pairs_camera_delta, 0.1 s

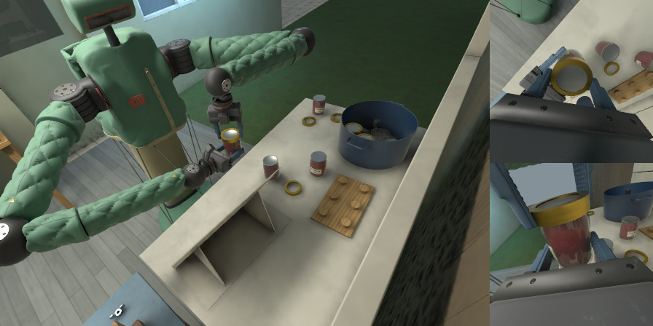R -43 -60 973, 65 -50 57, 76 38 -53, 67. L -55 -106 921, 14 71 69, 99 -6 -14, 72. Base. Camera 1621, -14 -70 -70

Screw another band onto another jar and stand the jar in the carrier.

R: position x=+0 y=+0 z=+0 rotation rx=-0.2 ry=-1.1 rz=-1.0 grip=+39 | L: position x=+0 y=+0 z=+0 rotation rx=+0.2 ry=+0.9 rz=+0.9 grip=-10
